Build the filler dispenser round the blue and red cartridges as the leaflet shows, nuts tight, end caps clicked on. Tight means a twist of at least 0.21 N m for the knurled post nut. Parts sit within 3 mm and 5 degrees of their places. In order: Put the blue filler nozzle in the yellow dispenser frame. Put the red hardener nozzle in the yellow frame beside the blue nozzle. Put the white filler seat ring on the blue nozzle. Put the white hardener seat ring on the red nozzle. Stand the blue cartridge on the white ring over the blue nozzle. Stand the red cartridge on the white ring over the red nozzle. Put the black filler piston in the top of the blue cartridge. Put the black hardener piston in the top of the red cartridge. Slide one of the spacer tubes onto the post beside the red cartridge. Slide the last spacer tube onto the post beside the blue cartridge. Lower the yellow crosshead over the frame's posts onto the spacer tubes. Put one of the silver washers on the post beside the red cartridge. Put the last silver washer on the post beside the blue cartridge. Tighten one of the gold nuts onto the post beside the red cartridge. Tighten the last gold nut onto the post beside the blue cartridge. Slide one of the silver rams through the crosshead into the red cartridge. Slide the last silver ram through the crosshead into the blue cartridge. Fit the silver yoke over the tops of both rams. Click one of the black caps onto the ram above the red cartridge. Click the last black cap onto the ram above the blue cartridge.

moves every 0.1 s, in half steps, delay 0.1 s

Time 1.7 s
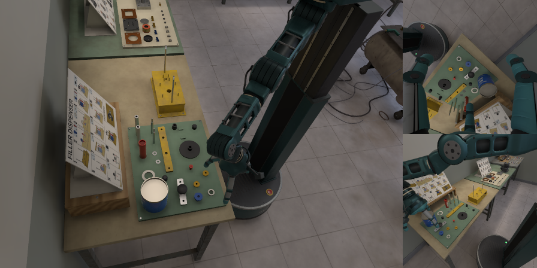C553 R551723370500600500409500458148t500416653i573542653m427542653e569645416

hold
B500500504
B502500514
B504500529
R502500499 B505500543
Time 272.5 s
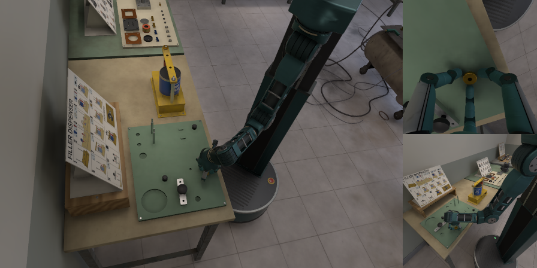C553 R544796415500600500568500426037t500473653i523513653m477513652e598737453

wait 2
Rt500504500i497498500m503498500
Rt500505500i496497500m504497500
Rt500505500
Rt500505500i495497500m504497500
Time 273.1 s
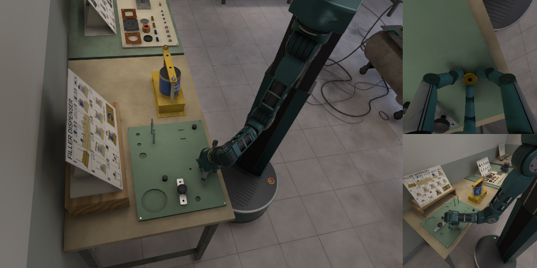C553 R544796415500600500568500426030t500478653i520512653m480512653e598737453

Rt500505500i496497500m504497500
Rt500505500i495497500m504497500
Rt500502499i497498499m503499499
Rt500506497i492495496m508496496
Rt500510495i487493493m513493493
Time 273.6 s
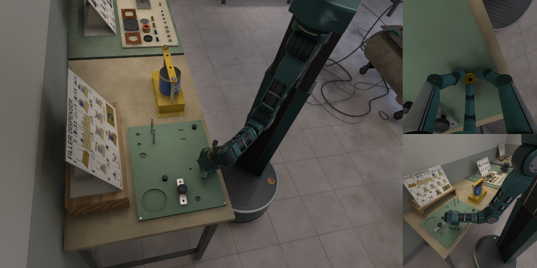C553 R544796415500600500568500426023t500481653i518510653m482510653e598737453

Rt500511494i486492492m514492492
R499496501t500511495
R494478511m513493493
R487460527
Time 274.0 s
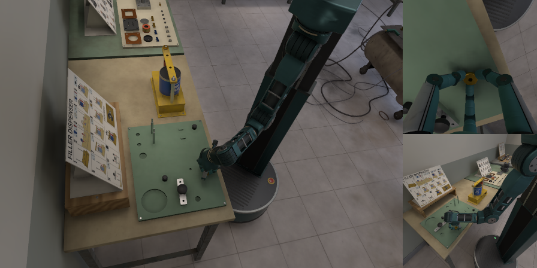C553 R544796415500600500568500426021t500482652i517510652m484509652e598737453

R475450552
R468446573
R462442584
R460440586
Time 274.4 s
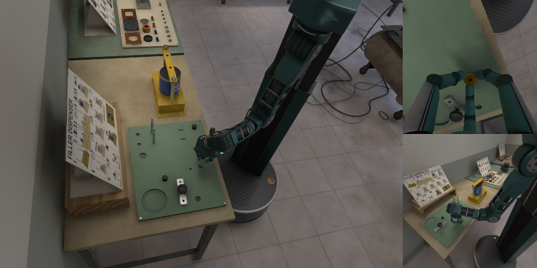C553 R539785426500600499568499426021t500482652i517510652m484509652e599738457

R459440587
R458440586503498500500
R458440586503496500500
R459440584501494501500
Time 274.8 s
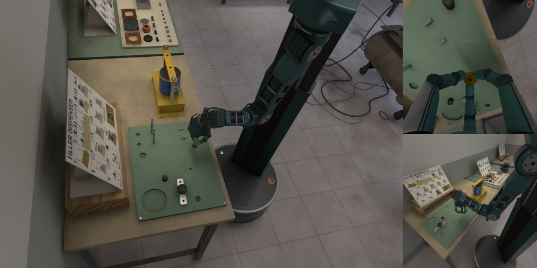C553 R531773444501600500568499427021t500482652i517510652m484509652e597738462

R460440586501492501500
R459440587501492501500
R459440587501490499500
R459440587501490499500
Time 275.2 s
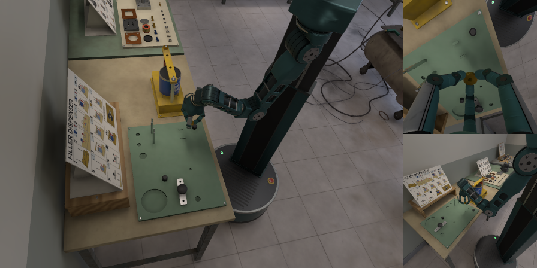C553 R522761462500600500572500431021t500482652i517510652m484509652e591737465

R459440587501490501500
R459438587501490501500
R460438586500488500500
R460440586500488500500
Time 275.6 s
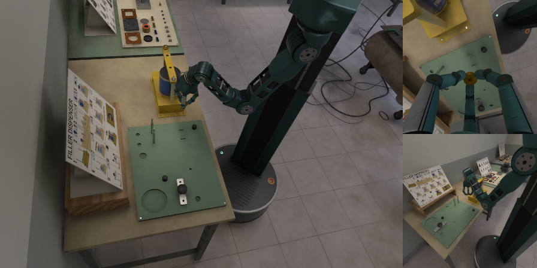C553 R514748480500600500577500436021t500482652i517510652m484509652e580733470

R460440586501488501500
R459440584501488501500
R460442583501490501500
R466452574500492500500
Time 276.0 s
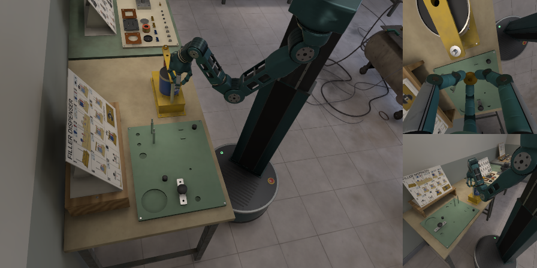C553 R505736497500600500583500444021t500482652i517510652m484509652e567726479

R474470559500494500500
R482486539
R491496517501498501500
hold
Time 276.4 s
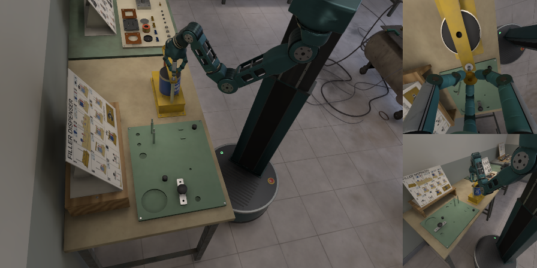C553 R500731508501600500584500446021t500482652i517510652m484509652e560720487

hold
Ri486491492m512494494
R500502500501500499500
R500512500506500497500
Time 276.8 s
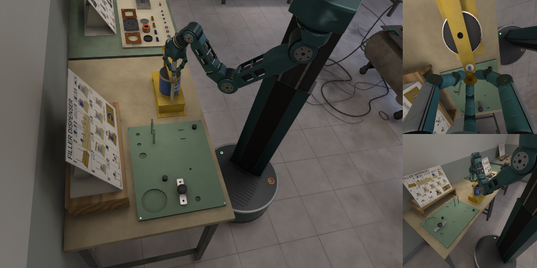C553 R500731508500600501585500447021t500482652i517510652m484509652e560720487

R499522499509500497500
R499526499507500499500
R499524499
R500520500501500501500
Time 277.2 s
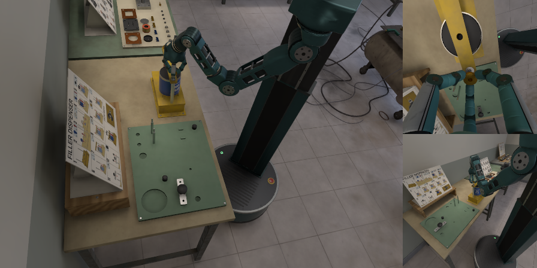C553 R500735508502600505585501447021t500482652i517510652m484510652e562721485

R500518500
R500516500
R500514500499500501500
R503512500493500501500
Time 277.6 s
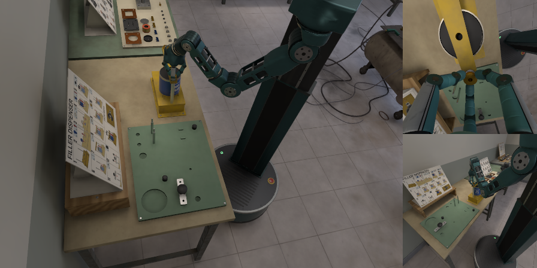C553 R500739508501600505585502447021t500482652i517510652m484510652e564723484

R503508503489508503500
R501504501491528503500
R501500499496548501500
R501500499500556500500
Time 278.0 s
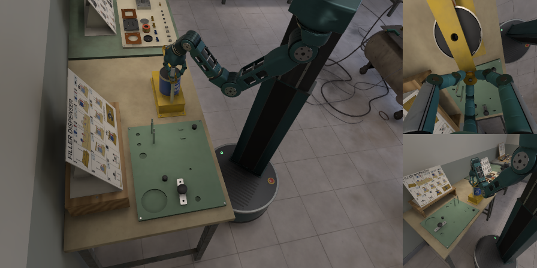C553 R500740509500600500577500437021t500482652i517510652m483510652e565723485

R501500499501552499500
R501500499501532499500
hold
Ri487491493m513494494
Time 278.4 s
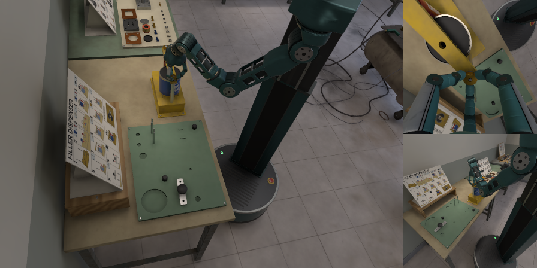C553 R500740509500600500556500417021t500482652i517510652m484510652e562722483

Ri487491492m513494494
R503500494t500507497i491494495m508496496
R509498486t500502499i498498499m502499499
R520498481t500499500i501500500m499500500
R538500482t500500499i502501500m498501500
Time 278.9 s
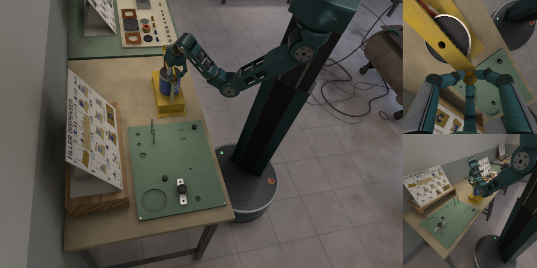C553 R500740508500600500556500417022t500479653i517510652m484509652e562722483

R548502495t500503498m497502500
R535502519t500506497i503502500m497502500
R507500533t500504497i504502500m496503500
R474500525t500499499m496502501
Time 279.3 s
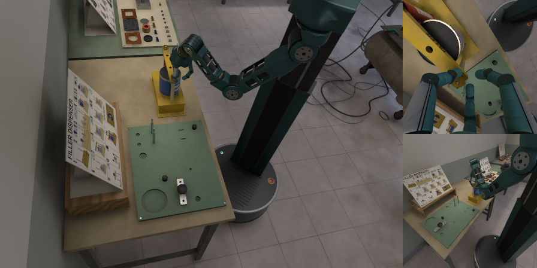C553 R507740508500600500556500417028t500475653i519511652m481511652e566725483

R455502513i503502501
R451500525t500498501
R457500533
R460500516m505497498
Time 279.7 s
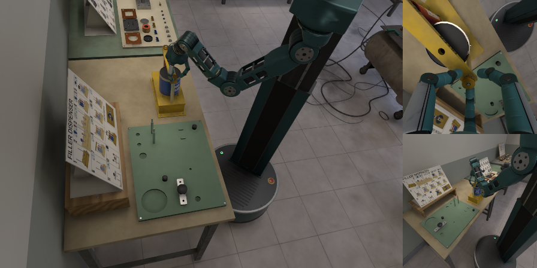C553 R501740512500600500557500418038t500474652i522513652m473516654e562721485

R468500487m506497498
R494498465m502499499
R512498455
R502500445m499500500
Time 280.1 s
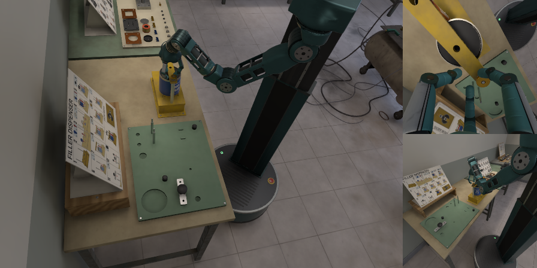C553 R495740512500600500556500417037t500473653i524514653m478513652e559719485

R491500445
R506500455i493496498
R529502478i492495497
R537502512i498499499
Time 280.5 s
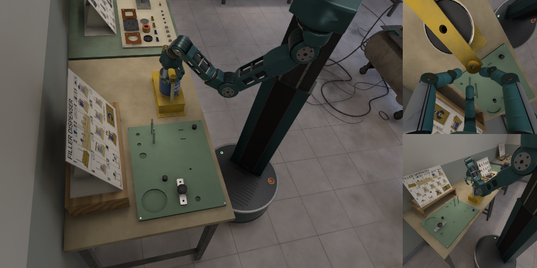C553 R497740502500600500556500417037t500473653i524514653m477513652e560720480

R535498533
R543500530
R551502521t500506498
R538500528t500509497
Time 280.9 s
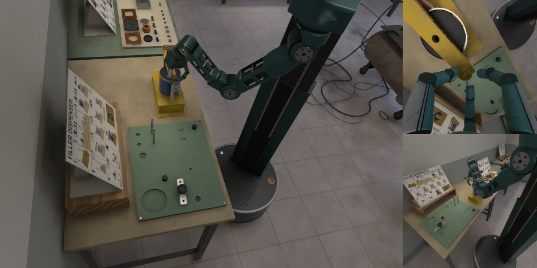C553 R503740506499600500556501417040t500467654i522513652m477513652e564724482

R508498534t500509497
R473500524t500503499
R453502512t500499500
R453500523t500498501
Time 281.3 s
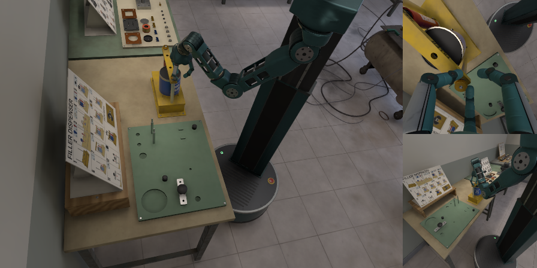C553 R506740511501600500556499417034t500476651i522513652m477513652e565724485

R460502533
R462500515m506497499
R468500487m507496498
R492498463m502499499
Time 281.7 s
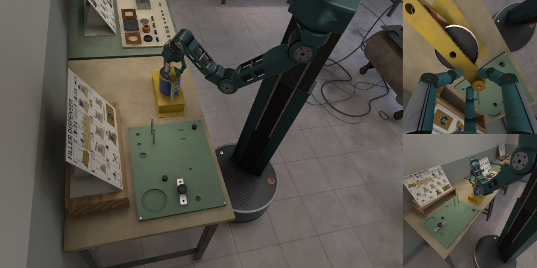C553 R497740515501600500556499417036t500474652i522513652m476514653e560719486

R512500455m500500501
R502502445m499501501
R491502445
R506500455i493496498
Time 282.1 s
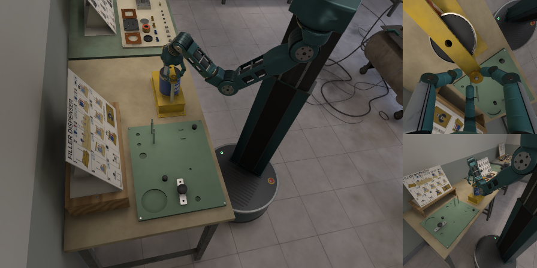C553 R497740508500600500556500417040t500474652i529516654m477513653e560720483

R529500478i492495498
R535502510i498499500
R535500533
R543500530
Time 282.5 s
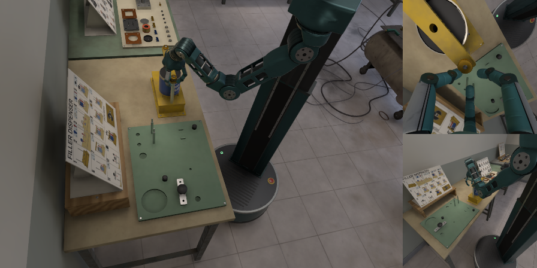C553 R500740502499600500556501417035t500474652i521512652m477513653e562722480

R553502521
R536500526t500508498
R508500534t500509498
R474500525t500503499
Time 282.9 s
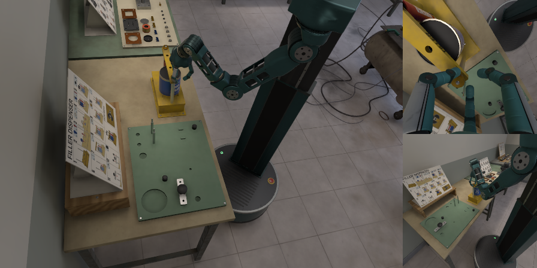C553 R507740508500600500556500417036t500472653i522513653m477513653e567725483

R455502513t500499500
R452500522
R457500533
R460500516m506497498
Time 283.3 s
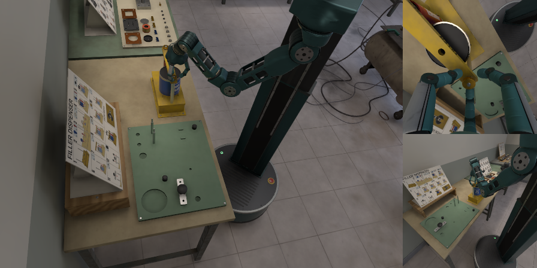C553 R501740512500600500556500417039t500474652i522513653m472516654e562722485

R468500487m506496497
R494498462m502499499
R513500454
R502502445m499501501
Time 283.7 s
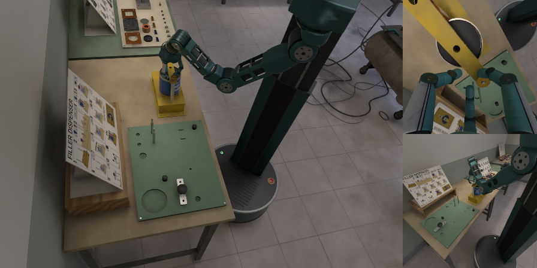C553 R495740512500600501556500417035t500474652i523514653m478513652e559719485

R491500445
R506500455i493496497
R529502478i492495497
R535502510i498499499
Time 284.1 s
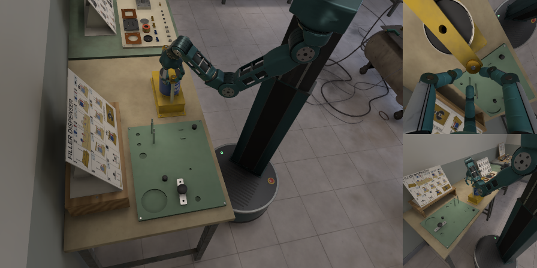C553 R497740502500600500556500417037t500474652i524514653m477513653e560720480

R535498533
R543500530i501501501
R552502522
R536500526t500508498
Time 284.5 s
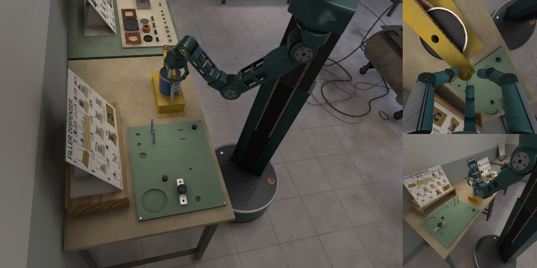C553 R503740506499600500556501417040t500467654i522513652m477513653e564724482

R508498534t500509498
R473500524t500503499
R455502513t500499500
R453500523
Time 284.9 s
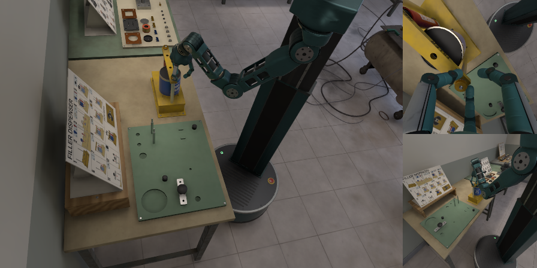C553 R506740511501600500556499417035t500476652i523513653m477514653e565724485

R460502533m504498499
R462500515m506497498
R468498487m507496498
R492498463m502499499
